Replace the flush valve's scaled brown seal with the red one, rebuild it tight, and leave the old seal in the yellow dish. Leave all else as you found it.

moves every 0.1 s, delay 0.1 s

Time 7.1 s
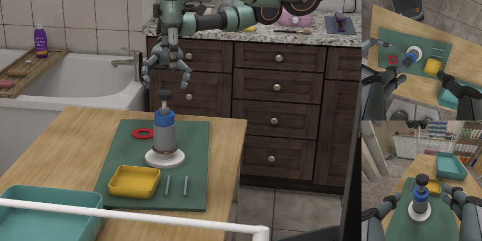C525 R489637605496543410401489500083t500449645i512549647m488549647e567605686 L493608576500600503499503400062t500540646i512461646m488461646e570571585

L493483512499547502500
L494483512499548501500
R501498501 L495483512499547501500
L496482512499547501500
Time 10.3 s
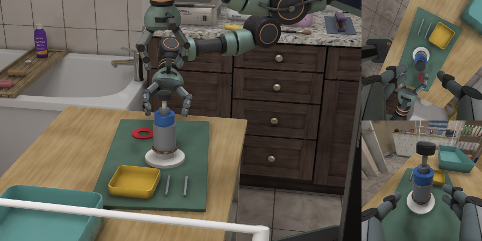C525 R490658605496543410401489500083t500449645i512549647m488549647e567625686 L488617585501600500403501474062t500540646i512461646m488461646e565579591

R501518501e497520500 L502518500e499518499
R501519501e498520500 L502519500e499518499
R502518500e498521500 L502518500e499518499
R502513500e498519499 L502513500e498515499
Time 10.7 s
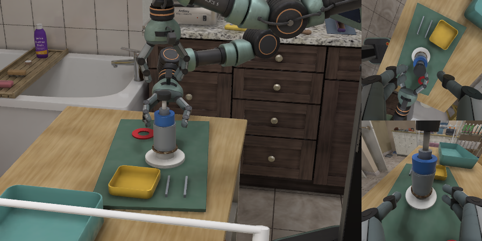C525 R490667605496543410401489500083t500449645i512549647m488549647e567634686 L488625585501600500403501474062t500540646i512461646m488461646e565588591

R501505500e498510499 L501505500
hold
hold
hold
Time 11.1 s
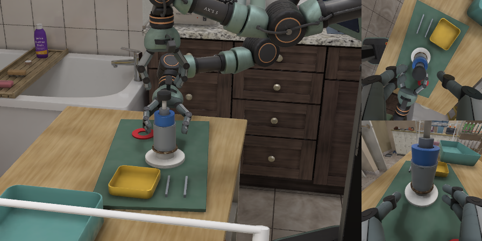C525 R490670605496543410401489500083t500449645i512549647m488549647e567639686 L488629585501600500403501474062t500540646i512461646m488461646e565592590

hold
R500507493500499500500 L502506507500501501500t500498500i500502500m500502500
R499514486499498500500 L501512513500502501500t500496499i500503500m500503500
R500514477 L501517512500502501500t500488498i500509499m500509499
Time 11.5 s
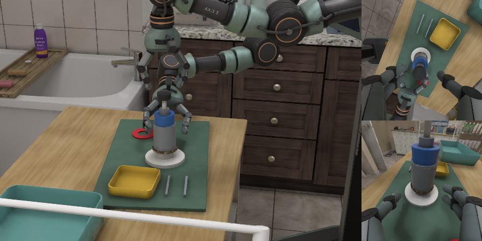C525 R489672604496543410401489499083t500449645i512549647m488549647e566639685 L488629586500600500403500475061t500540646i512461646m488461646e565593591

R500511474 L501516505t500496500i500503500m500503500
R501509473 L502512501500501500500t500502501i500500501m500500501
R502508477 L502507500t500505501i500497501m500497501
R502509487 L502503500
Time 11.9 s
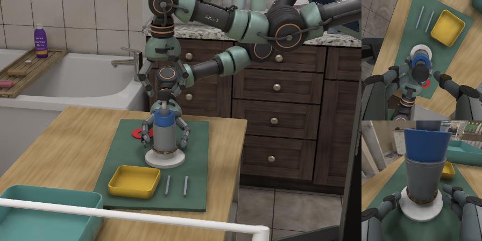C525 R489677594498542409401489498083t500449645i512549647m488549647e561633678 L488636589500600500403500477051t500534645i512466646m488466646e566596593

R501509495
R501508500
R501508501
R502509501t500500501
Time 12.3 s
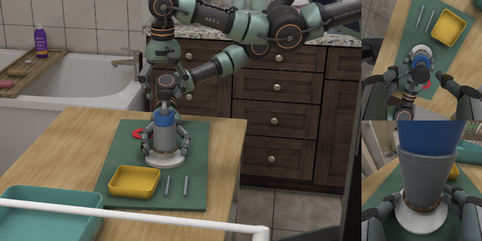C525 R489680590497541409401489498084t500449645i512549647m488550646e558630676 L488637589500600500403500477055t500537645i512464647m488464647e566596593

R502509501
hold
L500501499
R502509501
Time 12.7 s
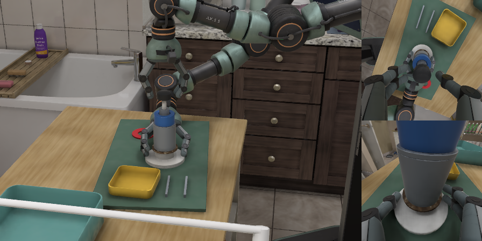C525 R489680590498541409401489498084t500449645i512549647m488550646e557628676 L488637590500600500403500477055t500537645i512464647m488464647e566596593

hold
hold
hold
Rt500501501m500500501 L499500498
L498500498
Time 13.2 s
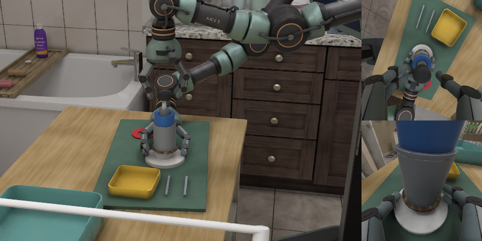C525 R488680590498541409401490498084t500448645i512549647m488550646e557628676 L488637590500600500403500477055t500537645i512464647m488464647e566596593

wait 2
Rt500502500
hold
Lt500493500i500507500m500507500
L500502499t500488500i500512500m500512500
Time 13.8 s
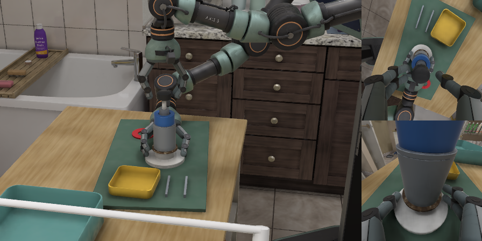C525 R488681590498541409401490498084t500449646i512549647m488550647e557628676 L488637589500600500403500477055t500537645i512464647m488464647e566595593

Rm500499500 L500503499t500488500i500512500m500512500
Lt500492500
Lt500493498i500506498m500506498
L500502498t500483494i500513496m500514496
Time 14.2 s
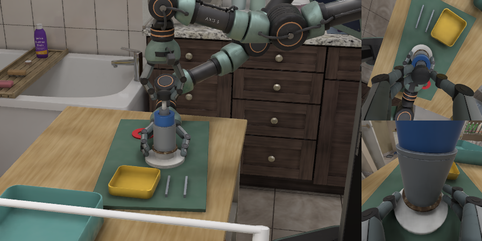C525 R488681590498541409401490498084t500449645i512549647m488550647e557628676 L488638589500600500403500477032t500525646i512476647m488475647e566595593

R502509501 L500503499500498500500t500473488i500521492m500522492
Rm500499500 L500502499500493500500t500470485i500523491m500525490
L500501499500485500500i500524491m500526490
L500501498501476500500t500471486
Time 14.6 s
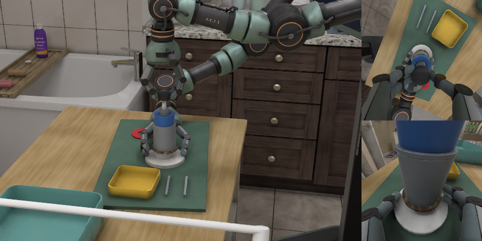C525 R488681590498541409401490498084t500449645i512549647m488550647e556628675 L488638589500600500404500470027t500521644i512479645m488477646e566595593

Rt500502500 L501501498500465500500
L501501498500452500500
L501501498500443500500
L501501498500440500500
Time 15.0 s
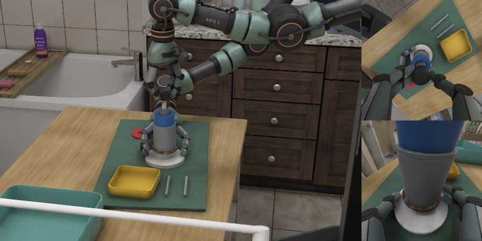C525 R488681590498541409401490498084t500449645i512549647m488550646e556628675 L488638589500600500435500424026t500521644i512479646m488477646e566596593

Rm500498500 L501501499500441500500
L501501499500440500500
L501501499500440500500
L501501499499440500500
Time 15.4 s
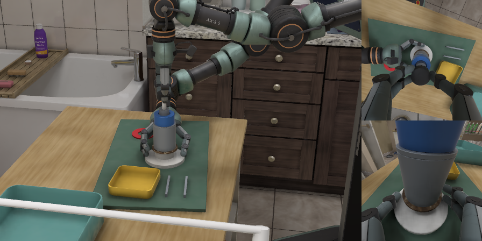C525 R488681590498541409401490498084t500449645i512549647m488550646e556628675 L489638589500600500515500401026t500521644i512479646m488477646e566596593

Rt500502501 L500501499499440500500
L500501499500440500500
L501501499500440500500
L500501499500441500500
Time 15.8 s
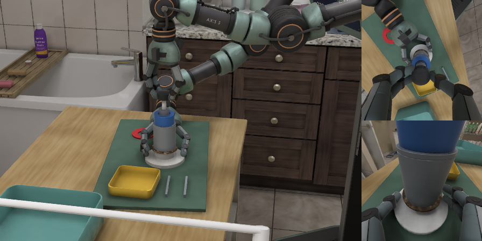C525 R488681590498541409401490498084t500449645i512549647m488551646e556628675 L489638589500600500586500448026t500521644i512479646m488477646e566597593

L500501499500441500500
Rt500503501 L500501499500441500500
Rm500497501 L500501499500440500500
L500501499500440500500
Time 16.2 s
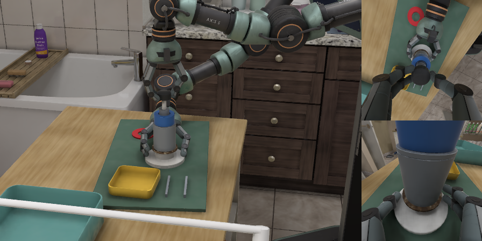C525 R488681590498541409401490498084t500449646i512549647m488550646e556628675 L489638590500600500595500531026t500521644i512479646m488477646e566597593

L500501499500441500500
L500501499501442500500
Rt500503500 L500501498501440500500
L500501498500440499500
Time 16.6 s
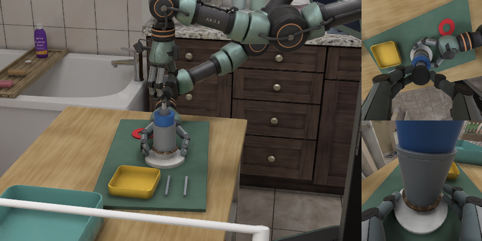C525 R488680590498541409401490498084t500449646i512549647m488550647e556628675 L488638590500600500538500592026t500521644i512479646m488477646e566596593

L500501498500441499500
L500501498500440500500
L500501498500440500500
L500501498500440500500
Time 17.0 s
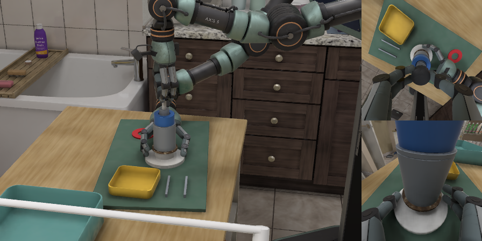C525 R488681590498541409401490498084t500449646i512549647m488550647e556628675 L488638590500600500455500589026t500521644i512479646m488477646e566595593

L500501498501440500500
Rm500497500 L500501498501439500500
L501501498500450500500
L501501499500470500500
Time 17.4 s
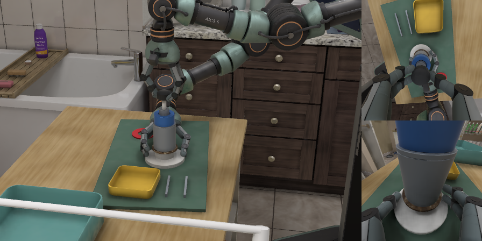C525 R488681590498541409401490498084t500449645i512549647m488550647e556628675 L488638589500600501403500524026t500521644i512479646m488477646e566595592

hold
hold
L500500499t500475489i500519493m500522492
Rt500504500 L500499499t500489497i500508498m500510498
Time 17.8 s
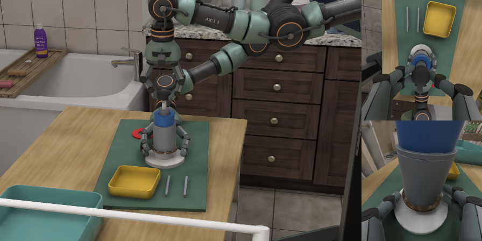C525 R488681590498541409401490498084t500449645i512549647m488550647e556628675 L488638589500600500400500508026t500522644i512479646m488477646e566595593

Lt500501500i500499500m500499500
L500498499t500502500i500498500m500498500
Lt500502500i500497500m500497500
L500499499500501500500t500503500i500497500m500497500
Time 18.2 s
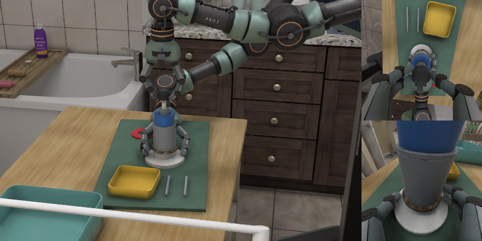C525 R488681590498541409401490498084t500449645i512549647m488550647e556628675 L488638589500600500400500509032t500524645i512477646m488475646e566595592

L500499499500507500500t500507500i500492500m500493500
L500499500500516500500t500507500m500494500
L500499500500532500500
Rt500503501 L501499500500548500500
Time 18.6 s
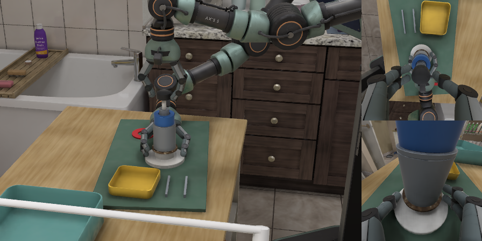C525 R488681590498541409401490498084t500449645i512549647m488550647e557628675 L488637589500600500403500526044t500531645i512470646m488469646e566595592

L501499500500555500500t500502500
Rm500496500 L501500500500557500500
L501500500500557500500
L501501500500558500500t500500501i500499501
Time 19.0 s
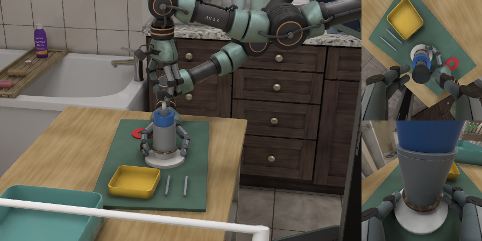C525 R488681590498541409401490498084t500449645i512549647m488550646e556628675 L488637589500600500451500587048t500533645i512469646m488468646e566595593

Rt500504501 L501501499500558500500
L501500499501559500500
L501500499501557500500
L501500499500557500500
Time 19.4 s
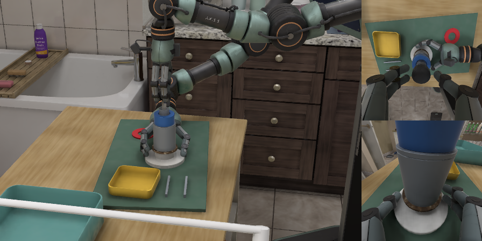C525 R488681590498541409401490497084t500449646i512549647m488550646e556628675 L488637590500600500532499595048t500533646i512468647m488468646e566595593

L501500499500557500500
L501500499500558500500
L501500498500559500500
Rt500504500 L501500498500558500500
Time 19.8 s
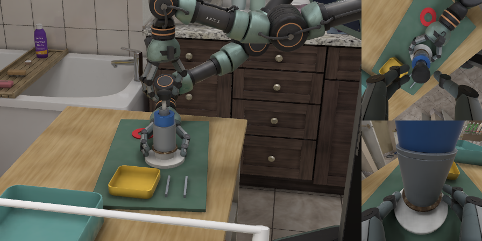C525 R488681590498541409401490497084t500449646i512549647m488550646e556628675 L489637589500600500591500541048t500533646i512468647m488468646e566596593

L500500498500558500500
Rm500495501 L500500498500559500500
L500500498500559500500
L500500498500558500500
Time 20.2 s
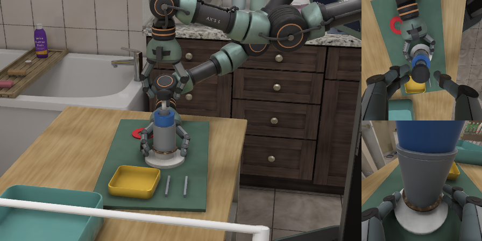C525 R488681590498541409401490498084t500449645i512549647m488550647e556628675 L489637589500600500591500458048t500533646i512468647m488468646e566596593

L500500499500557500500
L499500499500558500500
Rm500495500 L499500499500558500500
L499500499500558500500
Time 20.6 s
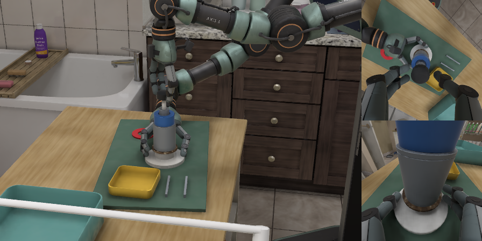C525 R488681590498541409401490498084t500449645i512549647m488550647e556628675 L489637589499600500530500405048t500533646i512468647m488468646e566596593

L499500499500557500500
L499500499500558500500
L499500499500558500500
L500500500500557500500
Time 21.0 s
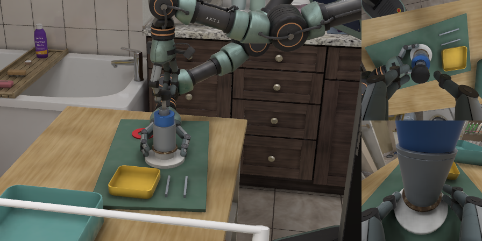C525 R488681590498541409401490498084t500449645i512549647m488550647e556628675 L488637589499600500449500414048t500533646i512468647m488468646e566596592

L500500500500557500500
L500501500500554500500
L500500500500534500500
hold
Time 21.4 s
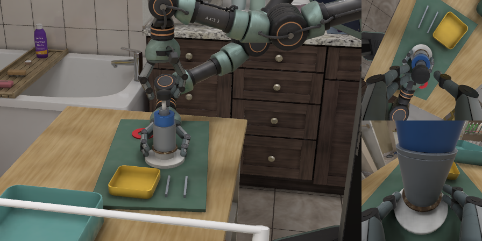C525 R488681590498541409401490498084t500449645i512549647m488550647e556628675 L488637589500600500403500475048t500533646i512468647m488468646e566595592

L500500499500502500500
hold
Lt500495500i500505500m500504500
L501501499t500488500i500513500m500512500
L501502499
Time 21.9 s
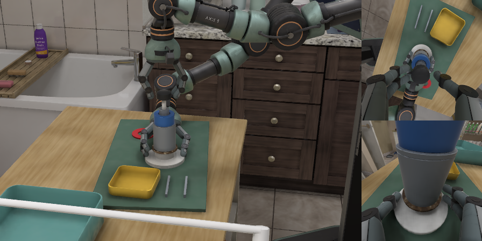C525 R488681590498541409401490498084t500449645i512549647m488550647e556628675 L488637589500600500402500479047t500532646i512468647m488468646e566595592

Rt500504501 Lt500495499i500504499m500503500
L500501500500499500500t500485495i500511496m500511497
Rm500494500 L500502500500494500500t500475489i500519493m500519493
L500503499500487500500t500472487i500522492m500522492
